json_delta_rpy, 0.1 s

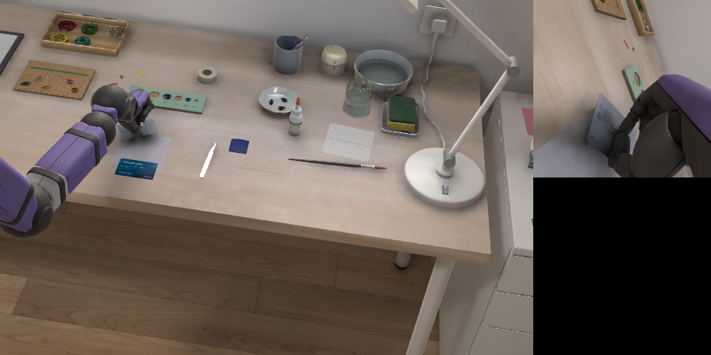R 628 -126 19, 19 -35 -92, 94 34 7, 0, tips 17 40 103, 20 53 102, 7 34 80, -8 30 72, -18 31 64. Camera -806 -531 1303, 72 5 -69, 14 -99 7

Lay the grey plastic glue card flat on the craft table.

{"arm": {"position": {"x": 0.1, "y": 0.0, "z": 1.4}}}
